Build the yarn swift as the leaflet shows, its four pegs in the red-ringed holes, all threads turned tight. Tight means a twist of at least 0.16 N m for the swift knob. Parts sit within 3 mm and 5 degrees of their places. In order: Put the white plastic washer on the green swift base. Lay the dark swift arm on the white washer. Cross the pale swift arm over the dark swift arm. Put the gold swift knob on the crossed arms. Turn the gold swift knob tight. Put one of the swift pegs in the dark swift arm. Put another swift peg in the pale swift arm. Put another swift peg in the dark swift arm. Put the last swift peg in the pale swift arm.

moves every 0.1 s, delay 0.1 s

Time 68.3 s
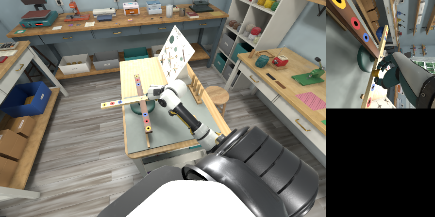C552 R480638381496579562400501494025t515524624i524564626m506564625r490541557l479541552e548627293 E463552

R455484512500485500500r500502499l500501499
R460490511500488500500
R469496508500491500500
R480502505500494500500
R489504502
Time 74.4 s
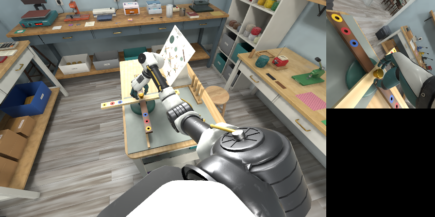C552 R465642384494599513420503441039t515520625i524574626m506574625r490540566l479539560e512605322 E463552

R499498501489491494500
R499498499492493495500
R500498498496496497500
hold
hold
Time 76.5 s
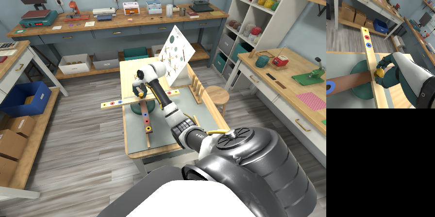C552 R465642384499600499427500568024t514527624i525565626m507566625r490540559l479540554e518622305 E463552

R500498498500563499500
R500498498500563499500l500501498
R500498498500562499500
R500498498500563499500i497487496r499501499
R500498498500563498500
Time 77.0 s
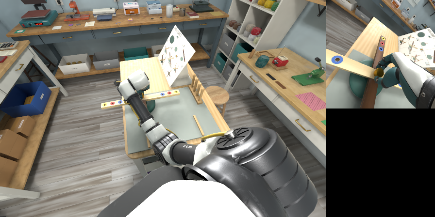C552 R465642385498600500512500599024t516527624i525565626m507566625r490541557l479541552e498622294 E463552

R499498498499563498500
R499498498499563499500r500501499l500501499
R500498498500560499500
R500498498500555499500
R500498498500549500500
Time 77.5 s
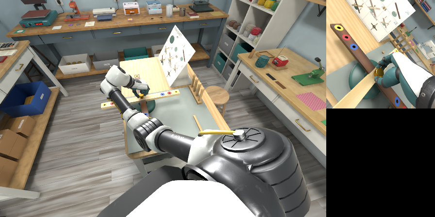C552 R465642385500600500590500543024t516527625i525565626m507566625r490542556l478542551e484604305 E463552

R500497498500537500500
R500497497500519500500
R500497497500506500500
hold
hold
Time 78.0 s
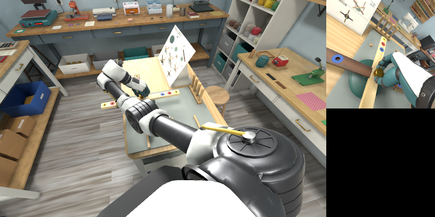C552 R465642384500600500599500511024t517527625i525565626m507566625r490542556l478542551e481594312 E463552

Rt502516496i498490497m499493498r500501500
Rt500505499i499497499m500498499r500501500
Rt500499500i500501500m500501500r500499500
R500498498500496500500t500497500i500503500m501503500r500499500
R499498498500483500500t500495500i500505500m500505500
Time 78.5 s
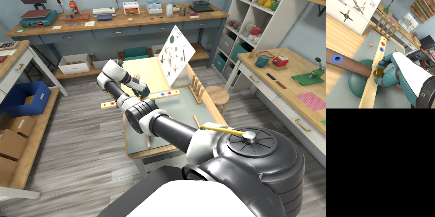C552 R465642384500600500599500512028t517525625i525567626m507567625r490542556l478542551e481594311 E463552

R500499498500468500500t499495500i499507500m500507500r500499504l500499503
R500499498500456500500t499497499i499505499m500505500
R501499499501447500500m500501500r500499507l501498506
R500498499501442500500t499501500i499500500l500499503
R501498498501438500500r500499504
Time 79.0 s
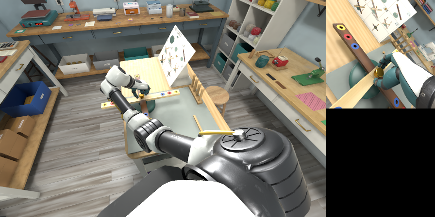C552 R465642385500600499566501576037t516521624i524573625m507573625r490541562l479540556e489614298 E463552

R500497499501438500500r500500502l500500502
R500498499501438500500i500499500r500500502
R500498499500438500500r500500502
R500498499500437500500l500500502
R500498499500438500500
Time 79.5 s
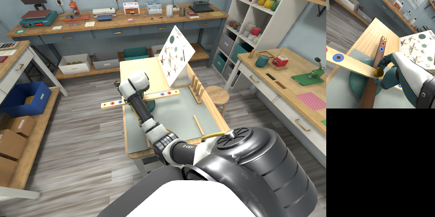C552 R465642385500600500458500591036t515521625i524572626m507572625r490540566l478539558e506624296 E463552

R499498498500437500500
R499498498500438501500l501500501
R500498498499438501500
R501498499499438501500
R500497499499439500500
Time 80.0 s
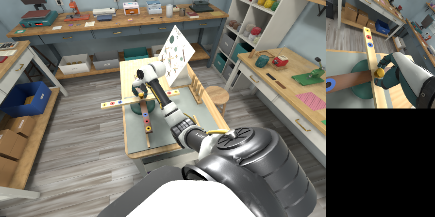C552 R465643384501600500402501520036t515521625i524572626m507572625r490540566l479539560e520616313 E463552

R500497499499441501500
R499497499499450501500
R500497498500459501500
R500497498500464500500
R501497497500473500500
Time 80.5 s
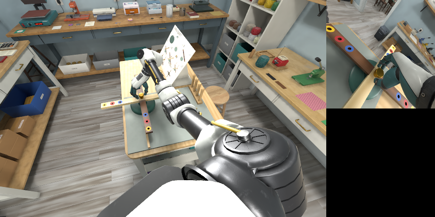C552 R465642384500600500421499439036t515521625i524572626m507572625r490540566l479539560e508597326 E463552

R500497497500484500500
hold
hold
hold
hold
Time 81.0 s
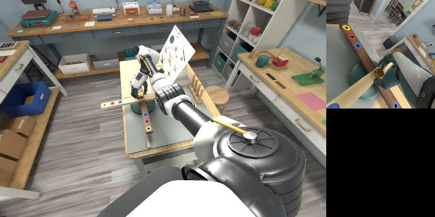C552 R465642384499600500426499433036t515521625i524572626m507572625r490540566l479539560e504591328 E463552

Rt500507500i500494500m500495500
Rt500513500i500487500m500488500
R499497498500501499500
R499497498500503499500t500503499i500501500m500501500
R500499498501514500500t501511496i499500498m499500498r500500498l500500498
R500499499501525500500t501519493i498496497m499496496r500500497
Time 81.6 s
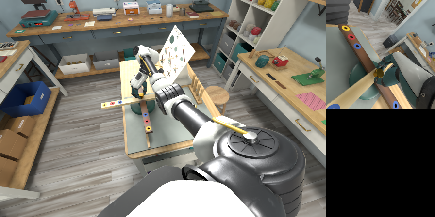C552 R465642384501600500424500435027t515525626i524566626m507567626r490540566l479539560e506594327 E463552

R500498498500532500500t502520493i499493497m499494496l500500497
R499497497500538500500t503520494i499489497m500491497r500500497
R499497497500547500500r500500497l501500498
R499497497500556500500l501501498
R499497497500561501500r500500497l501501498
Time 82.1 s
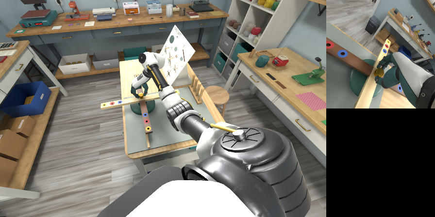C552 R465642384501600499400501503024t514527624i524566625m506567625r491540561l479540556e519613316 E463552

R499497498501562501500
R499497498501563500500r500500497l500500498
R499497498500562499500
R499497498500562499500r499501498l500500498
R499497499500563499500
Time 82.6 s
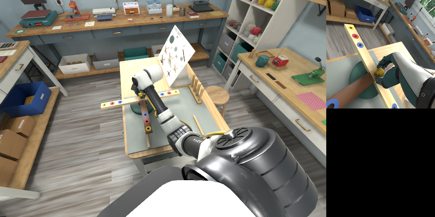C552 R465642384499600499443501582024t514528624i524566625m506567625r491540558l479540553e510624298 E463552

R500497498500563499500
R500497498501557499500t505519494r500501499l500501499
R500497498501542498500
R500496498500529498500
R500496499499523499500r500502499
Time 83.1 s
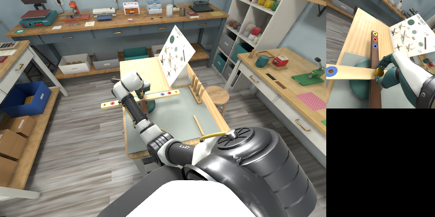C552 R465643384499600500527500596024t515528624i524567625m506567625r490541557l478541552e495620294 E463552

R499497499500521499500
R499496498500521499500
R499497498500526500500
R500497499499541500500
R500497499500551500500
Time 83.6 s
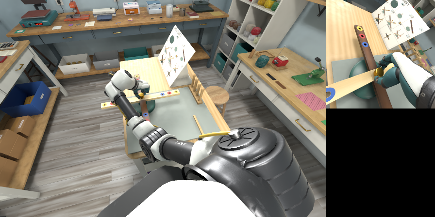C552 R465643384499600500570501572024t516528624i524567625m506567625r490543556l478542551e488613299 E463552

R500497499500552500500
R500497499500548500500
R500496498500537500500
R501496498500520500500
hold
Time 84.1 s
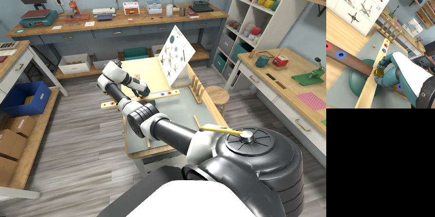C552 R465642384500600500599500513024t516528624i524567625m506567625r490543556l478542551e481594311 E463552

hold
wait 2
Rt501515496i498492498m500494498
Rt500505499i499497499m500498499
Rt500499500i500501500m500501500
R500497498500497500500t500497500i500503500m500503500
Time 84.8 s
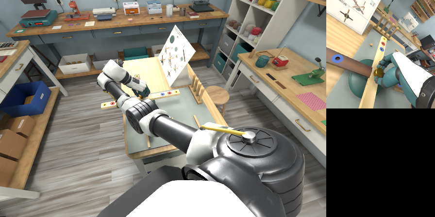C552 R465642384499600500599501511026t516526625i524567625m507567625r490543556l478542551e481594312 E463552

R499497498500483500500t500496500i500505500m500505500
R499499498500467500500
R500500498500456500500r500499502l500499501
R501499498501448500500r500498504
R501499498501442500500t499499500r500499503l500498505
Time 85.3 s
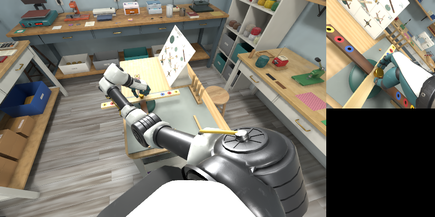C552 R465642385499600499580501560035t516522625i524572625m507572625r490542558l478541552e486609302 E463552

R500498498501438500500r500499506l500500504
R500497499501438500500l500499503
R500498499501438500500l500500502
R500499499501437499500r500500502
R500498499500438500500r500500502l501500502
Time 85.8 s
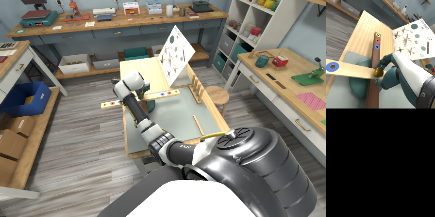C552 R465642385500600500478500598036t515521625i524572625m507572625r490541564l478540557e502623295 E463552

R499497499500437500500
R499498498500437500500r500500502l500500502
R499498498500437500500l500500501
R500498498499438501500l500500501
R500497499499438501500
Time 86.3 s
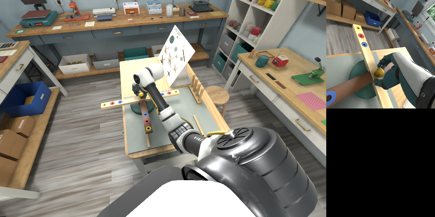C552 R465642384501600501405501530036t515521625i524572625m507572625r490541566l478540559e519619309 E463552

R500497499499439501500
R500497499499441500500
R500497498499450500500
R500497498499459500500
R500498498500465500500
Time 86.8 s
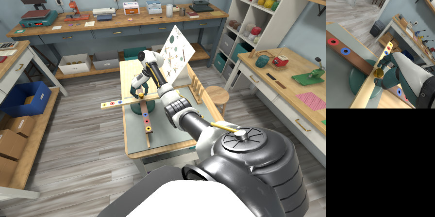C552 R465642384500600500411500454036t515521625i524572625m507572625r490541566l478540559e510601324 E463552

R500497498500472500500
R500497497500484500500
hold
hold
hold
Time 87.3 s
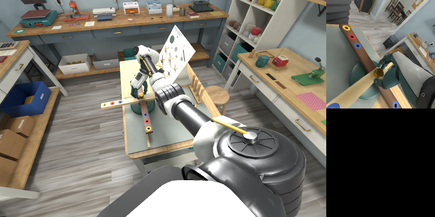C552 R465642384500600500426500433036t515521625i524572625m507572625r490541566l478540559e504591328 E463552

Rt500506500i500494500m500495500
Rt500513500i500488500m500489500
Rm500489500
R499498498500503500500t500502499i499501500m500501500
R500499498500514500500t501509497i498500499m499499498r500500498l500500499
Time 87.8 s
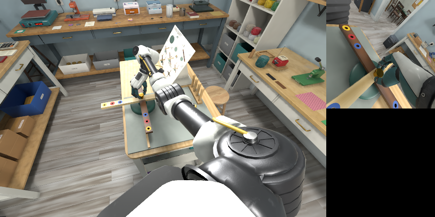C552 R465642384501600500425500434026t515525626i525565626m507566626r490541566l478540559e504591328 E463552

R500499499500525500500t501518494i498496498m499496497r500500497l501500497
R500499498500532501500t502520494i499493498m499493497
R499498497501538501500t502521494i499489497m500490497r500500497
R499498497501548500500r500500497l500500498
R499498497500556500500t503520494l500500498
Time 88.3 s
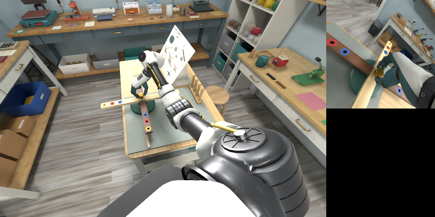C552 R465642384500600500401501484024t514527624i524566625m506566625r491541562l479540556e516609319 E463552

R499498498500560500500r499500497l500500498
R499498498500562500500r499500497l500501498
R499498498500562500500
R499498498500562500500t505520494r500501497l500501498
R499498498500563500500
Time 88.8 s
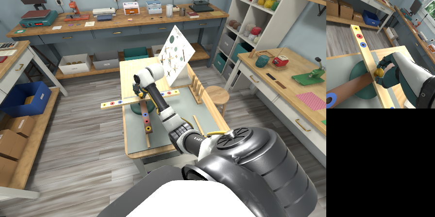C552 R465642384499600499443500582024t513527624i524566625m506567625r490541558l478541553e514623301 E463552

R500498498500563499500
R500498498500563498500t505520494r500501499l500501499
R499498498500563498500
R499498498500563498500
R499498498500563499500r500501499
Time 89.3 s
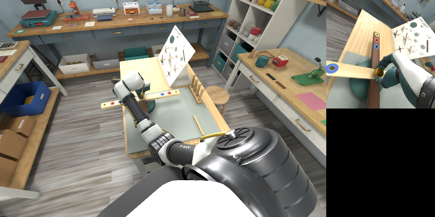C552 R465642385499600500533501595024t515528624i524566625m506567625r490542557l478542551e494620294 E463552

R499498498500563499500
R499497499499560499500
R499497499499555499500
R500497499499549499500
R500497498499537499500
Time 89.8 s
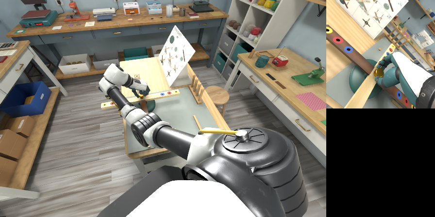C552 R465642385499600501596501529024t514528624i524566625m506567625r490543556l478542551e482601308 E463552

R500497498499521499500
hold
hold
hold
hold
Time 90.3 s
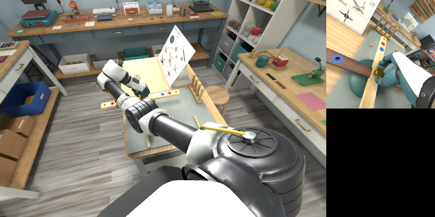C552 R465642384500600500599500511024t515527624i524566625m506566625r490543556l478542551e480594312 E463552

hold
R501497498
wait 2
Rt502515496i499492498m500493498
Rt501505499i499497499m500498499
R500497498500499500500t500499500i500501500m500501500
R500497498500496500500t500497500i500503500m500503500
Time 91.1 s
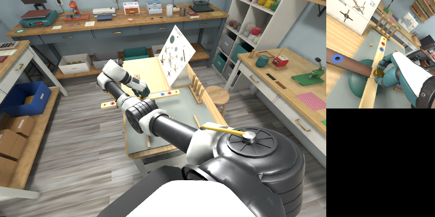C552 R465642384500600500599500511025t516526625i524566625m506566625r490543556l478542551e481594312 E463552

R499497498500483500500t500496500i500505500m500505500
R500498498500468500500t500495500i500505500m500506500r500500503l501498502
R500499497500456500500t500497500m500503500r500499504l500499503
R501499498501448500500r500498507l501498506
R500499498501442500500r500499504
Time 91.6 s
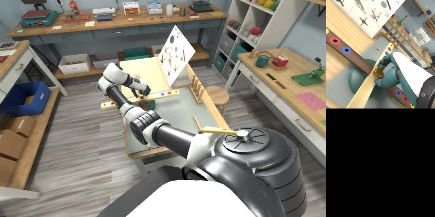C552 R465642384499600499585501553036t515521625i524572625m506572625r490542559l478540553e486610301 E463552

R500499499501439500500r500501504l500500503
R500497499501437500500r500500502l500500502
R501497499501438500500r500500502l500500502
R500498499500438500500
R500498499500438500500r500499501
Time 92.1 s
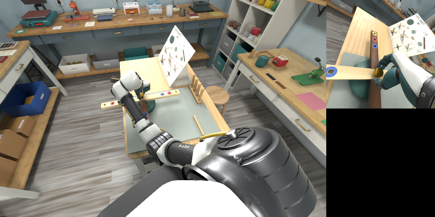C552 R465642385500600500499500600037t515521625i524573626m506572625r490541564l478539559e502623295 E463552

R499498499500437500500r500499501
R499498498500437500500
R499498498500437501500
R500498498499437501500r500500501
R500498499499437501500
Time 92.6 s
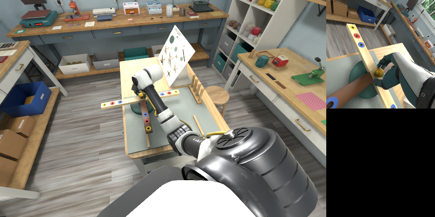C552 R465642384501600501413500549037t515521625i524573626m506572625r490540565l478540559e519619309 E463552

R500497499499439500500
R500497499499442501500
R500496499499450501500
R500497498500458501500
R500497498500464500500
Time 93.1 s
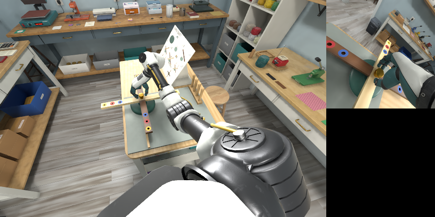C552 R465642384500600500411500454037t515521625i524573626m506572625r490540566l478540559e511601324 E463552

R500497497500472500500
R500496497500485500500
hold
hold
hold
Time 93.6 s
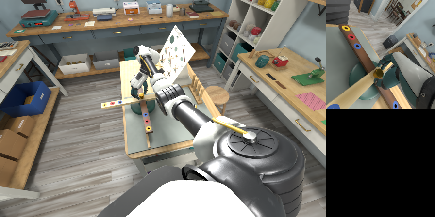C552 R465642384500600500426499433037t515521625i524573626m506572625r490540566l478540559e505592328 E463552

hold
R499499499
R499499498
R499499498
hold
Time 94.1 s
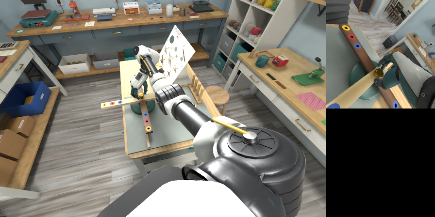C552 R465642384500600500426500433037t515521625i524573626m506572625r490540566l478540559e504592328 E463552

hold
hold
Rt500512500i499487500m500488500
hold
Rt500509500i500491500m500492500
R500498498500502500500t500505498i500502499m500501498r500500499
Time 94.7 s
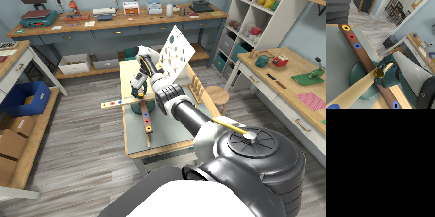C552 R465642384500600500426500433026t515525626i524565626m507565626r490540566l478540559e504591328 E463552

R501499498500513499500t501513496i499499498m499498497r500500497l501500498
R501499498500525500500t502520493i498495497m499494496
R500498497501533500500i498493497r500500497l501500497
R500498497501539500500t502520494i499489497m500490497r500500497
R499498497500548500500l500500498
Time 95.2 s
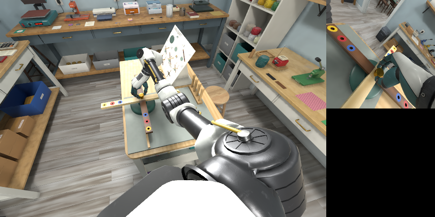C552 R465642384501600500405501468024t514527624i523566625m506567625r490540562l479540556e514606321 E463552

R499498498500555500500i499490498r500500497l500500498
R499498498500560500500t504519495r500500497l500500498
R499498498500562500500
R500498498500562500500t505520494r500501497l500501498
R500498498501563500500
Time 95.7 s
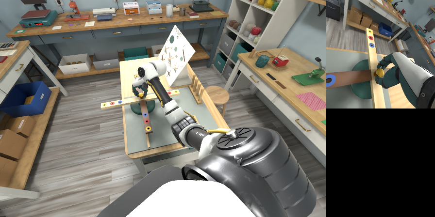C552 R465642384500600499415501552024t514527624i524566625m506567625r491540559l479540554e517622305 E463552

R500498498501563499500
R500498498500562499500r499501499l500501498
R500498498500563499500
R500498498500563499500
R500498498500563498500r500501499
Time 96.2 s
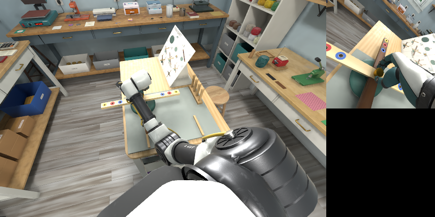C552 R465642384498600500512501599024t516528624i524566626m506567625r490542557l478541551e498622293 E463552

R499498498499563498500
R499498498499563498500
R500497498500561499500
R500497498500554499500
R500497499500548500500
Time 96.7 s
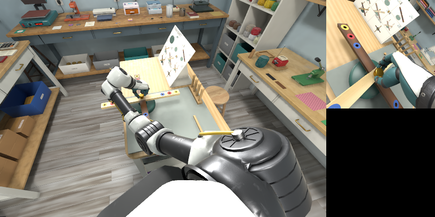C552 R465643384500600500590500543024t516527624i524566626m506566625r490542556l478541551e484605305 E463552

R500497498500536500500
R501497498500521500500t501519495i498489497r500501500
hold
hold
hold
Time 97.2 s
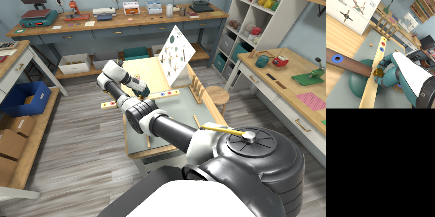C552 R465642384500600500599500511024t516527625i524566625m506565625r490543556l478541551e481594312 E463552

Rt500510498i499495499m500496499
R500497498500499500500t500500499i500501500m500501500
Rt500498500i500502500m500502500
R500498498500496500500t500496500i500504500m500504500
R499499498500483500500t500495500i500506500m500506500r500499502l500499501
R499499498500468500500t499496500m500505500r500500504l500498505
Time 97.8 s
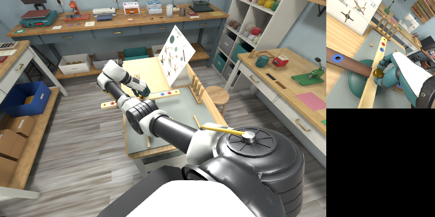C552 R465642384500600500598500519032t516522625i524570626m506570625r490543557l478541551e481597310 E463552

R500499498500456500500t499498500i500503500r500499505l501498505
R501498498501448500500t499500500r500499503l501498504
R501498498501442500500r500497504l501500504
R500498498500439500500r500498503
R500498499500438500500r500498503l500501503
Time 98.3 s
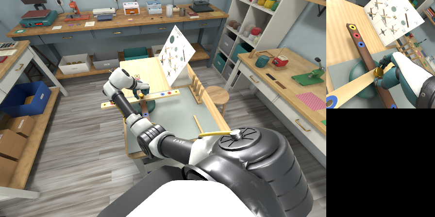C552 R465642384499600499549501587037t515521625i524573626m506573625r490540563l479539558e492617296 E463552

R500498499501437500500r500500502l500500502
R500498499501437500500r500500502
R500498499501437500500
R500498499500437500500
R500498499500438500500
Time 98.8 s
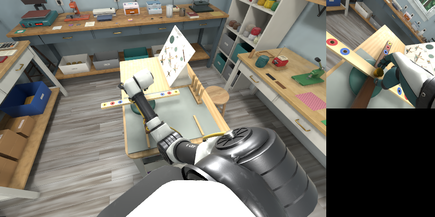C552 R465643385501600500449500586037t515521625i524573626m506573625r490540566l479539560e510624298 E463552

R499497499500438501500
R499498498499437501500
R500498498499437500500
R500497499499438500500
R500497499499441501500
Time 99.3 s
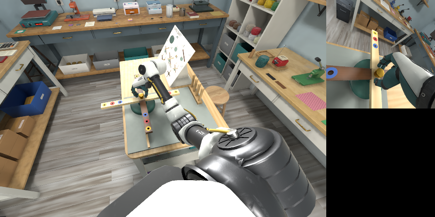C552 R465643384501600501400501500037t515521625i524573626m506573625r490540566l479539560e518613316 E463552

R500497499499451501500
R500497498499459500500
R500497498500464500500
R500497498500472500500
R500497497500484500500
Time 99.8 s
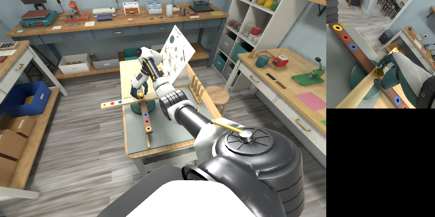C552 R465642384500600500425500434037t515521625i524573626m506573625r490540566l479539560e505593328 E463552

hold
hold
hold
Rt500513500i500487500m500488500
hold
